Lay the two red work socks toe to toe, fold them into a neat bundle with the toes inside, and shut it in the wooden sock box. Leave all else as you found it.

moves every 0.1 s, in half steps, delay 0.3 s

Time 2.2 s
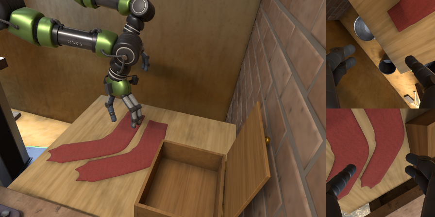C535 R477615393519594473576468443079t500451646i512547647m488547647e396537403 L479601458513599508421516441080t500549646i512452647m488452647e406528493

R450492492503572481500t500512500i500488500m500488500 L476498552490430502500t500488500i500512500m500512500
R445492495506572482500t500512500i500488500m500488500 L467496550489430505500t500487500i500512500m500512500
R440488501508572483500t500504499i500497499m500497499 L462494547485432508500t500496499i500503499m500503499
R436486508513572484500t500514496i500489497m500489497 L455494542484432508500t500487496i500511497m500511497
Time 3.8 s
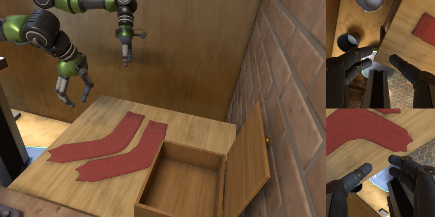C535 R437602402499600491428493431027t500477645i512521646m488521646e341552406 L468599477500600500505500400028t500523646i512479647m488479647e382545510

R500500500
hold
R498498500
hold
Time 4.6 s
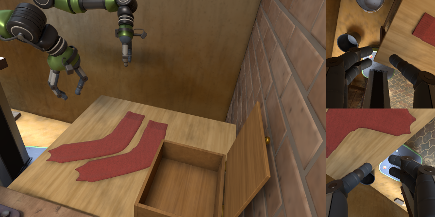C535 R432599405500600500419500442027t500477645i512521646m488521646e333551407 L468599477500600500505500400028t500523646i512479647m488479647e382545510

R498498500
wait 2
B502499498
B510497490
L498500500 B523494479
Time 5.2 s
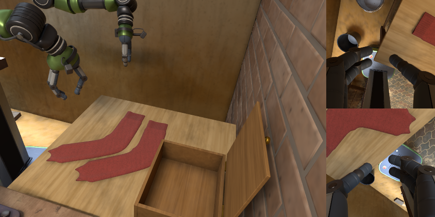C535 R432599405500600500419500441027t500477645i512521646m488521646e332551407 L468599477500600500505500400028t500523646i512479647m488479647e381545510

B535491468
B544489460
B550487455
B552486453
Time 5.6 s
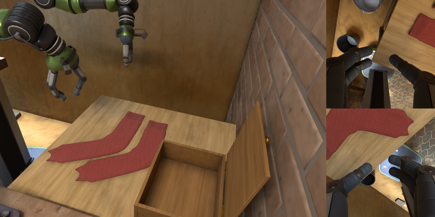C535 R433598402500600500417500444027t500477645i512521646m488521646e335551406 L471598473501600500503500400028t500523646i512479647m488479647e387545507

B549486454
B543487459
B534490467
B523494478
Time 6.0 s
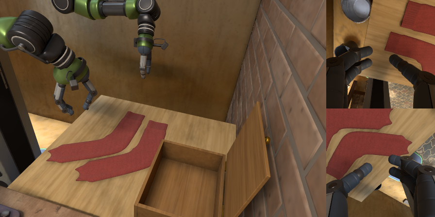C535 R446599383500600500411500454027t500477645i512521646m488521646e347551399 L492600448500600500490500400028t500523646i512479647m488479647e411545493

B510498490
hold
hold
hold
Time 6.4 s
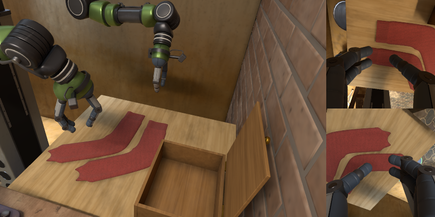C535 R452600366500600501407500463027t500477645i512521646m488521646e355551393 L505600426500600500480500402028t500523646i512479647m488479647e428546480

hold
L504502495
hold
hold
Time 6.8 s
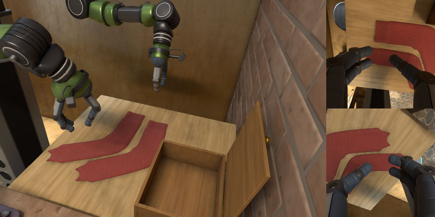C535 R451599367500600500407500463027t500477645i512521646m488521646e355551393 L504599427500600500480500402028t500523646i512479647m488479647e429545480

hold
hold
hold
hold
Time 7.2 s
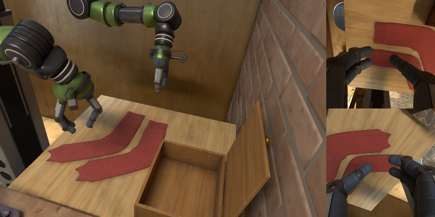C535 R452599366500600500407500464027t500477645i512521646m488521646e356551393 L505599426500600500480500402028t500523646i512479647m488479647e429545480

hold
R500502500 L500502500
R498512501e502514499 L498512501e502512499
R496528502e500530500 L496528502e500530500
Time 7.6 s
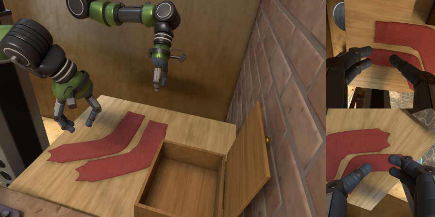C535 R452599366500600500407500464027t500477645i512521646m488521646e356551393 L504599427500600500480500402028t500523646i512479647m488479647e429545480

R496546502e500546500 L496546502e500546500
R498560501e502552499 L498560501e502552499
R498562501e502554499 L498562501e502552499
R498560501e502554499 L498560501e502552499
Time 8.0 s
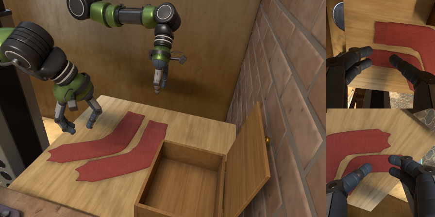C535 R452601366500600500407500464027t500477645i512521646m488521646e356553393 L505601426500600500480500402028t500523646i512479647m488479647e429547480

R498554501e502554499 L498552501e502552499
R498552501e502554499 L498550501e502552499
R498548501e502554499 L498548501e502552499
R498550501e502554499 L498550501e502552499
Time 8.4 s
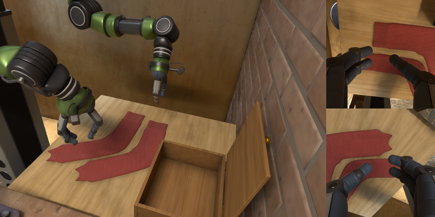C535 R452612366500600500407500464027t500477645i512521646m488521646e356562393 L504612426500600500480500402028t500523646i512479647m488479647e429556480

R498548501e502554499 L498548501e502552499
R498540501e502554499 L498540501e502552499
R498524501e504538498 Le502536499
L498508501
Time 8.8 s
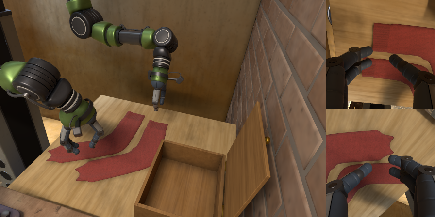C535 R452621366500600500407500464027t500477645i512521646m488521646e356571393 L504621427500600500480500402028t500523646i512479647m488479647e429565480

hold
hold
hold
hold
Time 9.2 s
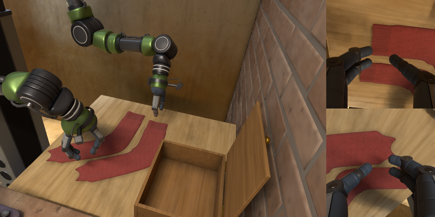C535 R452626366500600500407500463027t500477645i512521646m488521646e356578393 L504626426500600500480500402028t500523646i512479647m488479647e429572480

R501532497 L501532497
R503562494 L503564494
R503584494 L503586494
R503580494 L503582494
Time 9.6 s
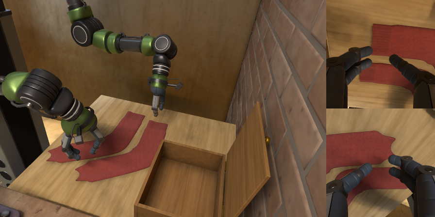C535 R452626366500600500407500464027t500477645i512521646m488521646e356578393 L504626426500600500480500402028t500523646i512479647m488479647e429572480

R503564496 L501564497
R499544498 L499544498
R498524501 L498524501
hold
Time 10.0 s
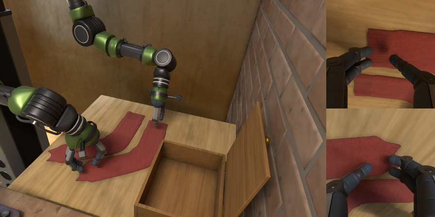C535 R453639365500600500407500464027t500477645i512521646m488521646e357578392 L505639425500600500480500402028t500523646i512479647m488479647e431571479

hold
hold
Ri500501501m500501501 Li500499500
Lm500499500
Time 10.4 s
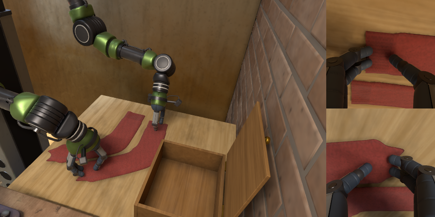C535 R453643365500600500407500464027t500477645i512521646m488521646e358578392 L505643425501600500480500402027t500523645i512479646m488479646e432571478

hold
Li500499501m500499501
Ri500502501 Lm500499501
Rm500502501 Li500499501
hold
Rt500502500i500498500m500498500 Lt500498500i500501501m500501501
Rt500504500i500495500m500495500 L497506499t500495500i500504500m500504500
R499504503m500495500 Li500505500
R502504504t500504500i500495500m500495500 L495506496t500495500i500505500m500505500
R505504504t500504500i500495500m500495500 L494506494t500496500i500504500m500504500
R507504505t500504500i500495500m500495500 L493506492t500496500i500504500m500504500
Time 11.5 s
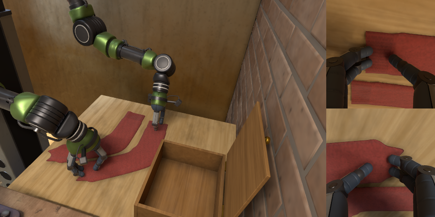C535 R453643365500600500407500464024t500478645i512520647m488520647e358578392 L506643425501600500480500402025t500521645i512479647m488479646e432571478

R508504507t500504500i500495500m500495500 L494506489t500496500i500504500m500504500
R510504506t500504500i500495500m500495500 L494506489t500496501i500504501m500504501
R510504506t500503501i500496500m500496500 L494506489t500497501i500504501
R507504505t500503501i500496500m500496500 L493506492t500497501i500504501m500504501
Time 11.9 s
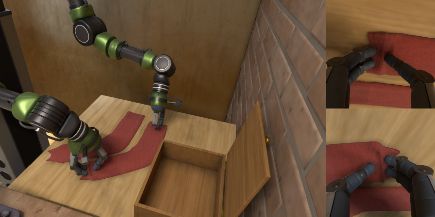C535 R454643365500600500407500464013t500483645i512514646m488514646e358578392 L505643424500600500480500402014t500516645i512485646m488484646e432570478

R506504503t500503501i500496500m500496500 L493506492t500496500i500505500m500505500
R505504504t500503501i500496501m500496501 L494508494t500495500i500505500m500505500
R504504503t500503500i500496500m500496500 L494508494t500495500i500505500m500505500
Rt500504501i500495500m500495500 Lt500495500i500505500m500505500
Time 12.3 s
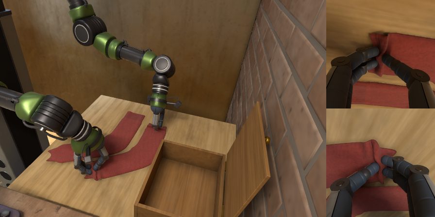C535 R456643366500600500407500464002t500490645i512509646m488509646e360578391 L505643422501600500480500402004t500510645i512489647m488489647e432570477

Rt500505500i500494499m500494499 Lt500495500i500501500m500501500
Rt500503499i500497499m500496499 L496508500t500490495i500509496m500508496
Rt500515492i500486494m500486494 Lt500480488i500518491m500518492
Rt500525484i500478488m500477488 Lt500471480i500526486m500526487
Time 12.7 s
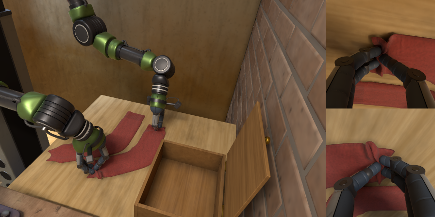C535 R457643366500600500407500464000t500492646i512506647m488507647e360578391 L505643421501600500480500402000t500506646i512492647m488492647e433570476

Rt500530480i500474485m500474485 Lm500525487
Rt500529481
Ri500475486m500476486
R496502502 L496504502
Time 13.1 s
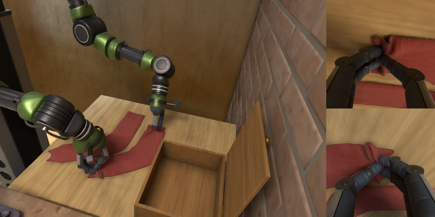C535 R457643366500600500407500464000t500494645i512505647m488504647e360578391 L505643421501600500480500402000t500504645i512493647m488493647e433570476

R489478506 L489480506
R482446512500502500500 L481448511
R471416518 L474418514500502500500
R461404521 L466406517
R445422528500504500500 L452420522500504500500
R430446534 L439446526501504502500
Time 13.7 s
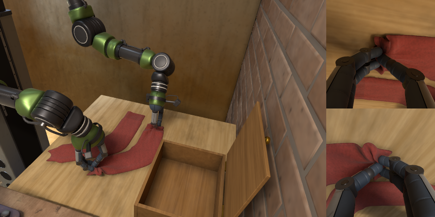C535 R456638367500600500407500464000t500495645i512505647m488504647e359578391 L503638421500600500480500402000t500503645i512494647m488493647e431571477

R421482539501506502500 L432482530501506502500
R419508540 L430508531
R430530538500504500500 L438530529500504500500
R441542534500504500500 L446542527500504500500
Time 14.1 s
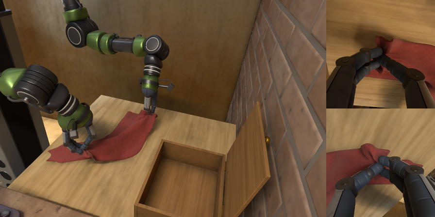C535 R446626372500600500406500466000t500495645i512505647m488504647e350577394 L495626425500600500478500402000t500503645i512494647m488493647e423574481

R455548529 L459548525
R463552525 L465552524
R470554524500502500500 L471552523
R473552522 L473552522500502500500
